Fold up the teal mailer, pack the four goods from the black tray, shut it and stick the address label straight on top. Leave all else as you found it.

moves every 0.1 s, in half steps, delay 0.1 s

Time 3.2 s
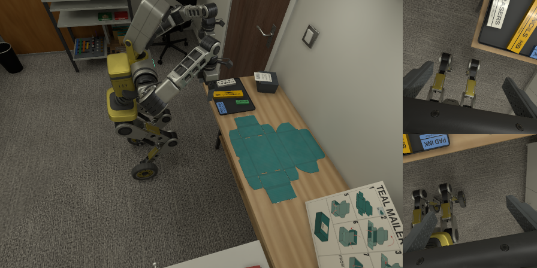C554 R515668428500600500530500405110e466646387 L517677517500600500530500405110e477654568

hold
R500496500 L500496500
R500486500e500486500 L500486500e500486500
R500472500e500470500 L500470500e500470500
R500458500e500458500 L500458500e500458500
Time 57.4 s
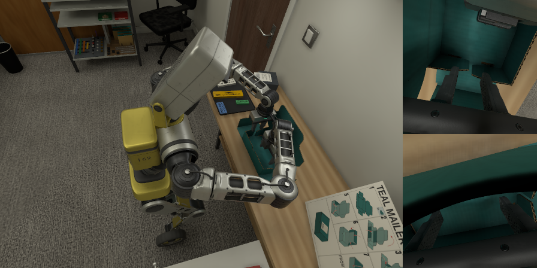C554 R593718381503600502526501403090e573661311 L584715414503600500404503474035e531653464

R526426447504500490510
R539452423504500490500
R546474410504500490504
R547492406504500490500
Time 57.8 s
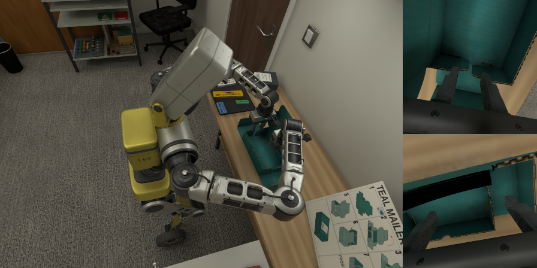C554 R598704368511599505526502404110e571653299 L584715414503600500404503474035e531653464

R546506413504500490500
R536532443504500490500
R522556477504500490500
R513568496e494520489
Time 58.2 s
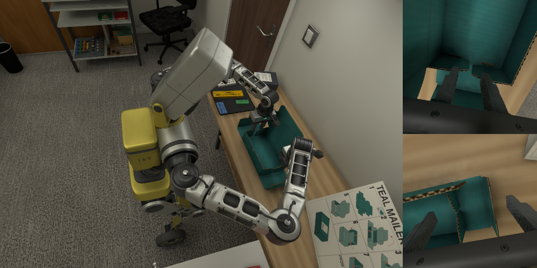C554 R606707352519598509527504404110e566655283 L584715414503600501404503474035e531653464

R506572500500500497500
R501572507
R499570513
R499556516501500501500
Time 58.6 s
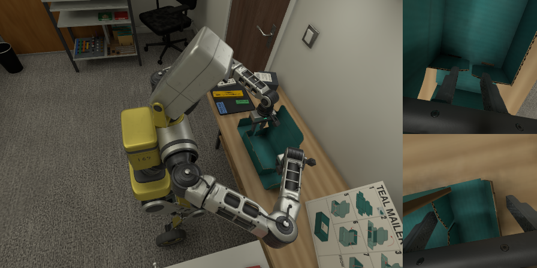C554 R607722353521597509527503404110e565660283 L584715414503600501404503474035e532653464

R499542516
R496524524501500501500
R493508535503500500500
R493492530509500503500
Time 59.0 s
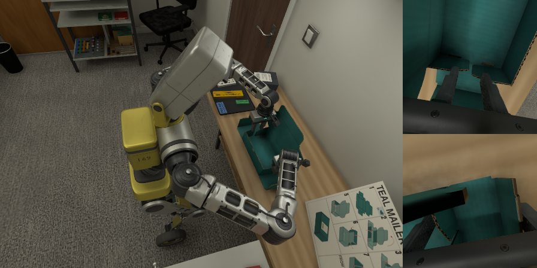C554 R606728357521597509526504404110e566664286 L584715414503600501404503474035e532653464

R497478517516498504500
R497462517526498508500
R496456518533498510500
R496454521537500508500e480492461
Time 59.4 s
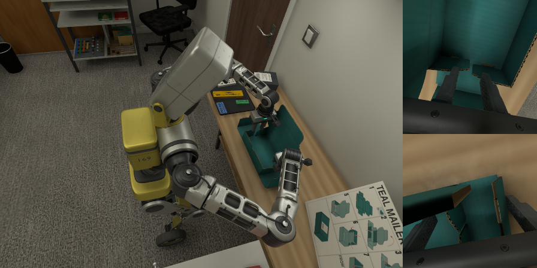C554 R606723359518596521526516405110e566664284 L584715413503600501404503474035e532653464

R495454523540500505500
R493456530540502502500
R492462531540504500500
R493468527534506494500
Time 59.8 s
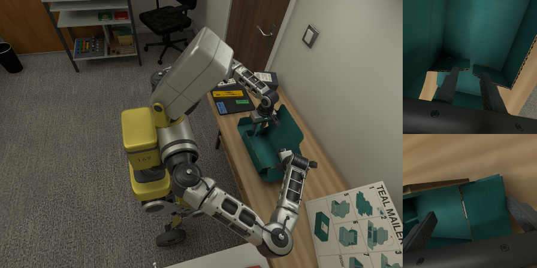C554 R604712364517586548524544413110e560664275 L585715413504600501404504473035e532653464

R496478524528510488495 L499524504500500503508
R497492520521514484500
R499502516517514483479 L496526504
R501512504514512483500
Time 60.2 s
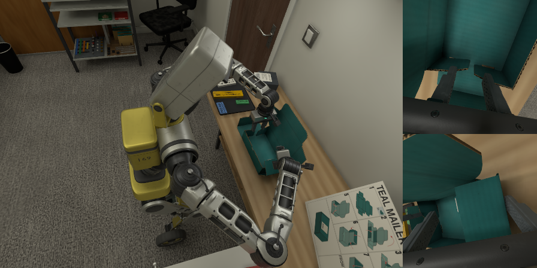C554 R603710367529576559522554419090e557665271 L585714413505600500404505474042e531653464

R504520496508510486470
R503520494494508486500
R501516501479506485495
R500516503470504485500
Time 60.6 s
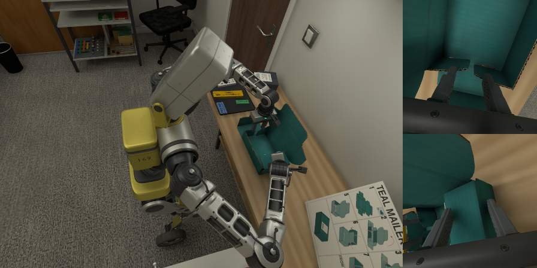C554 R603713367543572555524549416051e556668269 L585714413505600500404505474042e531653464

R501516501470504485497
R503520500469502486500
R503528500467502488496
R504534499466502486500e527500544
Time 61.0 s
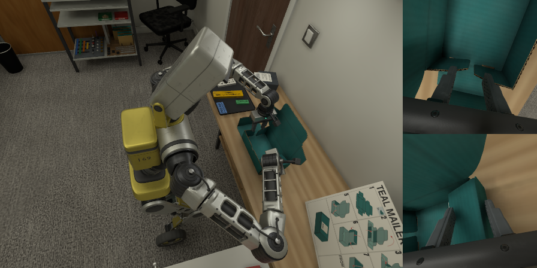C554 R603716367551576539526529408044e559669274 L585714413505600500404505474042e531653464

R504538496463502486493
R506542489460502489500
R507540487465500490495
R507524487
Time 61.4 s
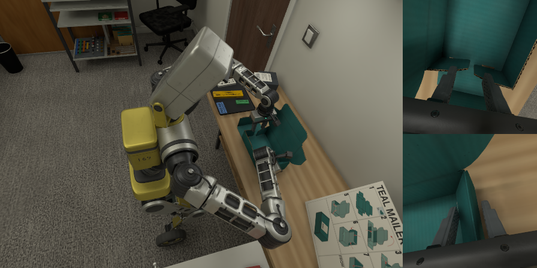C554 R604723366559578518527502404032e565669284 L585714413505600500404505474042e531653464

R508512483496502501475
R508508483501502504500
R501502501500500500500 L503502500500500500500
hold
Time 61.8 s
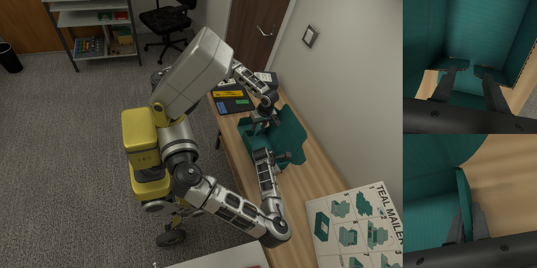C554 R604725364560579516527499404009e565670284 L585714413505600500404505474042e531653464

hold
R501500499497500500497
hold
hold
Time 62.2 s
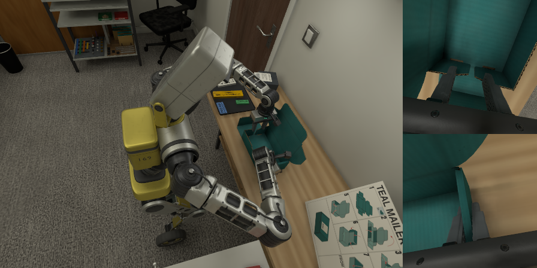C554 R604724365560579516527499404009e565670285 L585714413505600500404505474043e531653464

R501502499
hold
hold
R503506500500500500500
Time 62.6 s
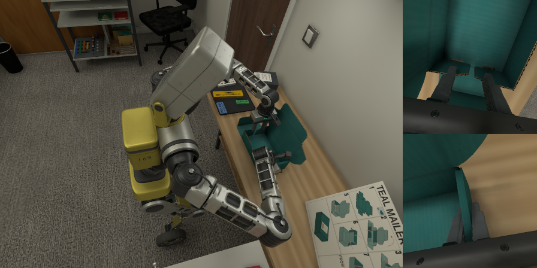C554 R604724365560579516527498404009e565670285 L585714413505600500404505474043e531653464

R504510499501500501500
R501520499
R500534497
R497548497
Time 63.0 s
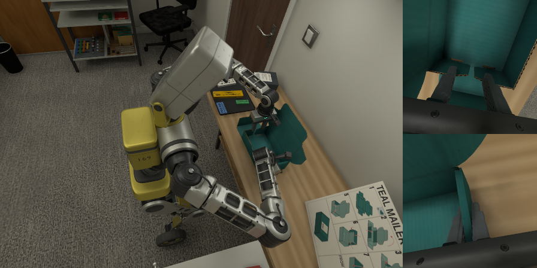C554 R604725365560578517528500404009e565670285 L585714413505600500404505474042e531653464

R497560497
R496562496
R496562496499500504514
R496560496499500504505
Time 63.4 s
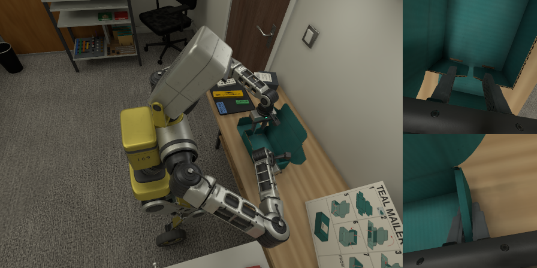C554 R604725365561577517527500404012e565671285 L585714413505600500404505474043e531653464

hold
R500544494
hold
hold
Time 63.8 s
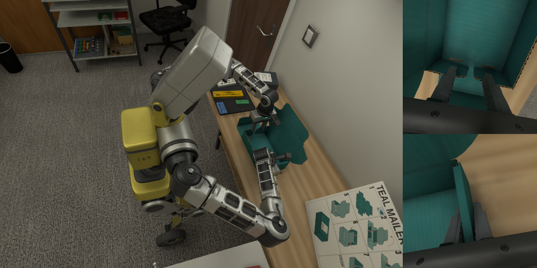C554 R604727365557581517528501404014e565671285 L585714413505600500404505474043e531653464

hold
hold
R503536494500502492493 L501488499
R503530494 L496474501
R503528497 L483468511
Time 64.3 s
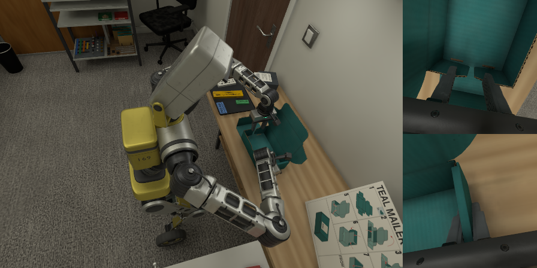C554 R604727365557581516528500404009e565671285 L584712413505600500404505474043e531652464

L469470523
R503528497500500492497 L464472529
R503528497500500492497 L465476527499492501540
R503528497501502493497 L479486516499454501540
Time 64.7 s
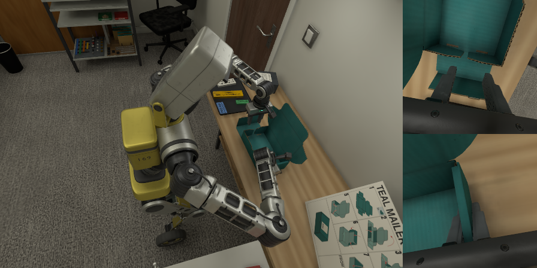C554 R604727365557581516528499404009e565671285 L577705418505600500404505473043e527649470

R503528497501502493497 L494498506496416501540e493492507
R503528497501502493497 L501502501494396500528e499488499
R503528497501502493497e497512500 L503502500494392500500
R503528497501502493497 L503502500493392501500
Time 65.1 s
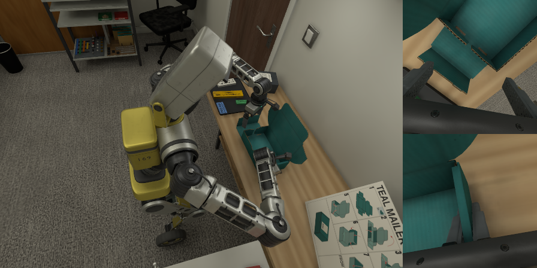C554 R604727365557581516528500404009e565671285 L575704420506600500438504422110e524647473

R503528497501502493497 L506502503494396500500
R503528497501500493497 L520502522494422494500
R503528497501500493497 L537500539496450487500
R503528497500502492497 L544508535496464484500
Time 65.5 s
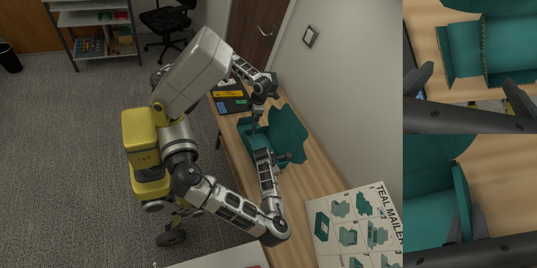C554 R604727365557581516528500404009e565671285 L578704423509600500499500400110e523646473

R503528497501502493497 L543520519498470484500
L533530510498470484500
R503528497501502493497 L523538505498472484500
R503528497501502493497 L513554504500482492500e501520501
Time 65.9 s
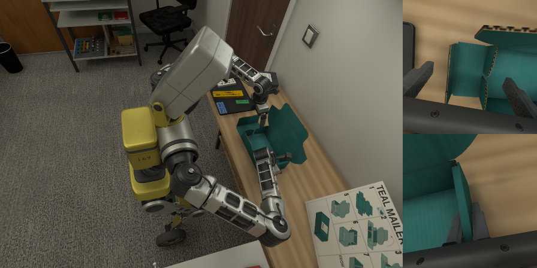C554 R604727365557581516528500404009e565671285 L585708427520598501522497403110e522649475

R503528497501500493497 L507566499500494497500e506524497
R503528497501500493497 L504572493e507528493
R503528497501502493497e497518500 L506568489e510530490
L507554487e511524491
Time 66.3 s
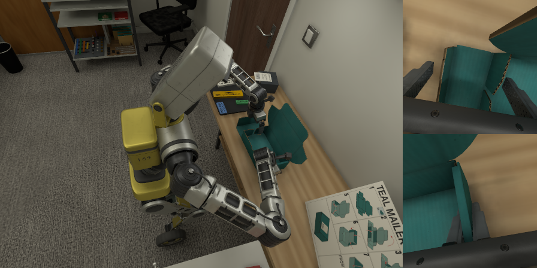C554 R604727365557581516528500404009e565671285 L586722426523597503527496404110e523654474

R503528497501502493497 L507538484497500500500
R503528497501502493497 L508526474
R503528497501500493497 L512506467499500499500
L511492469491502497500
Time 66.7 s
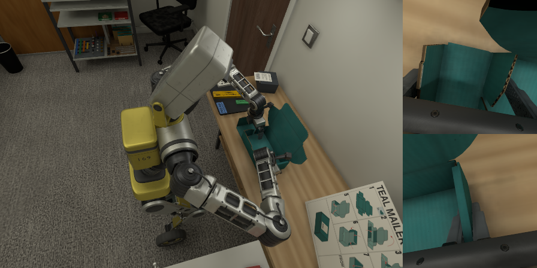C554 R604727365557581516528499404009e565671285 L587728423523597503528496404110e526658472

L505476480484502496500
L504462479473502493500
L505456477466502492500
L505454474462502488500
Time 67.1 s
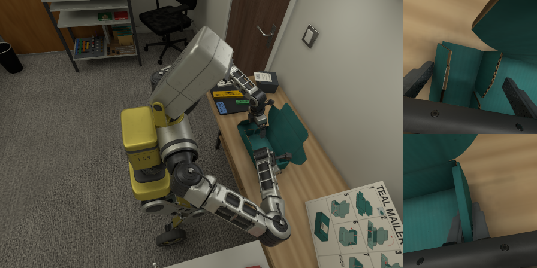C554 R604727365557581516527499404009e565671285 L588723421526596492528485405110e524658473

L507452467462500485500
L508456463462498482500
L510464462464496479500
L508474469473494476500e475506520
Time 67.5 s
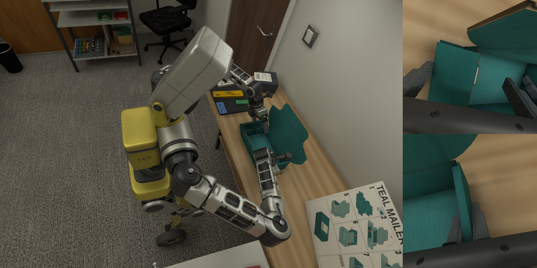C554 R604727364557581516527500404009e565671285 L589713416537588470525459412110e517659481

L508478474481490476495e479504516
R501528499501500493497 L508490480490488476500
R501528499501500493497 L506502486493486476479
R501528499501500493497 L503514497496488479500
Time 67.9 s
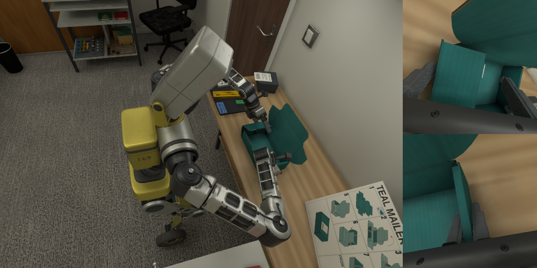C554 R604727364557581516527500404009e565671285 L591709412555576465523446419091e513661484

L500520506500490483470
R503528500501500493497 L500520506514492491500
L501514499524494498494
L503514497533496501500
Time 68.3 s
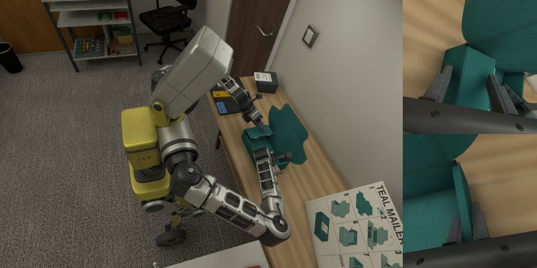C554 R604727364557581516527499404009e565671285 L590713413565571474523448418050e511665485

L504516496534496502497
R503528500503500491497 L504524499534498505500e543486464
R503528500503500491497 L503530500534498505497
L503536503535498507500
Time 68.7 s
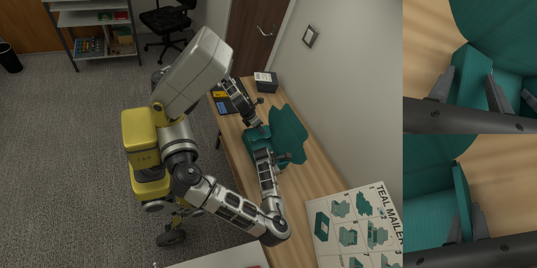C554 R604727364557581515527499404009e565671285 L590716413564577496526474407045e521663477

L501538504537500508490
L500540508538500510490
L499542507534500511497
L499526513520500508500
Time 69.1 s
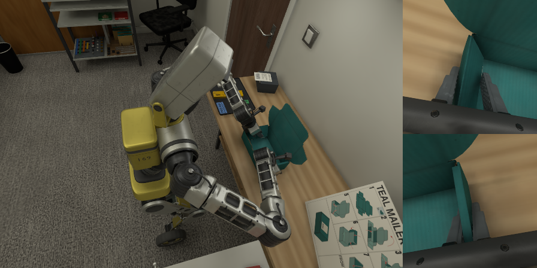C554 R604727364557581516527499404009e565671285 L590724414560578517527501404033e528663468

L500510517503500503488
R503528500501500493497 L500504517496500499500e487492519
R503528500501500493497 L502506513496500499490e490496513
L502508513499498499490
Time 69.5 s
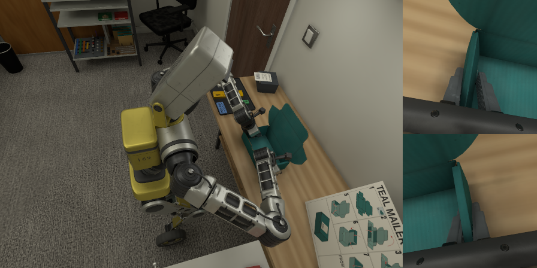C554 R604727364557581516527499404009e565671285 L589724415559579517527500404017e528663469

L503510508500500500492
R503528500503500491497 L501522507
L500534503
R503528500503500491497 L499548501500500503496
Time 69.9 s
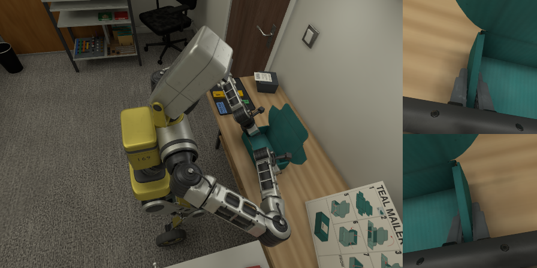C554 R604727364557581516527499404009e565671285 L589725416560578517527499404010e527663470

R501528501503500491497 L497558500500500503500
R501528501501500493497 L497562500
R501528501501500493497 L497562500499502504514
L497560500499502504505
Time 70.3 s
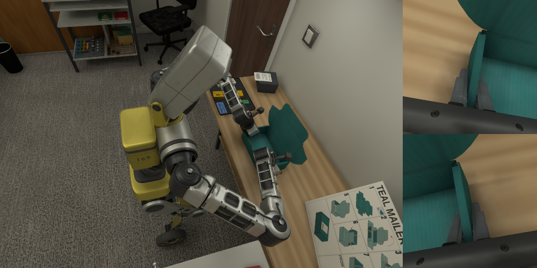C554 R604727364557581515527499404009e565671285 L589726416560578517528499404021e527664470

L497550503
hold
hold
hold
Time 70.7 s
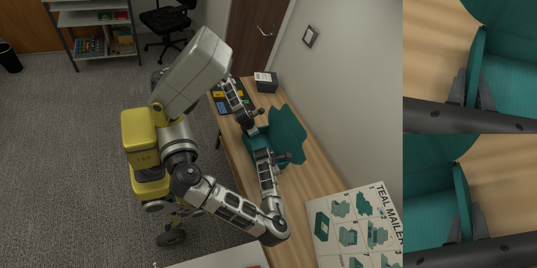C554 R604727364557581516527499404009e565671285 L589727416557581515527499404014e527664470

hold
R503526500503500491517 L503540506504500493512
R503522500503500491519 L503536506504500493514
R503506500 L506512506
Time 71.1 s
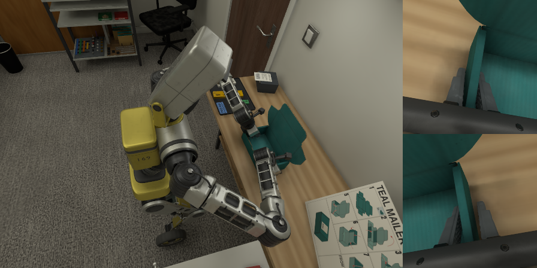C554 R604727365557580516527500404028e565671285 L589727415557581515527499404028e527664470

R501486499 L507486507e500486503
R494456497 L503454506
R489432497 L494430500
R484440499e500470492 L483432495
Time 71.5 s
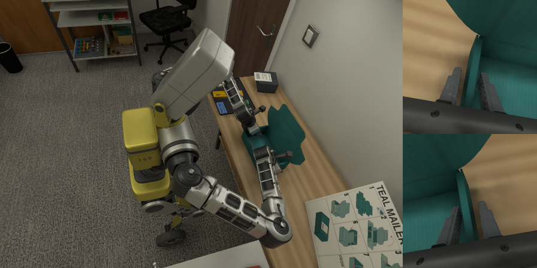C554 R603720364559579516527499404028e565670284 L589721416558580516527500404028e527661471

R486460497499500499503e501474496 L479444499501500499503
R486466494500500500500 L468448519
R483462492500498500500 L458450543499500501500
R489460486501486496500 L455468571499502510500
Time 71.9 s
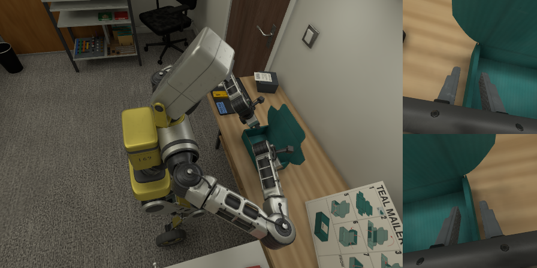C554 R600711363559579516527499404031e565664282 L582708418559579516527500404031e524655474

R496466476501472490500 L458490591497504520505e417482567
R505474466503466489500 L460500598496504524500
R512480462503464489500 L460504598495504526515
R517486460501464490500 L460508598495506526500
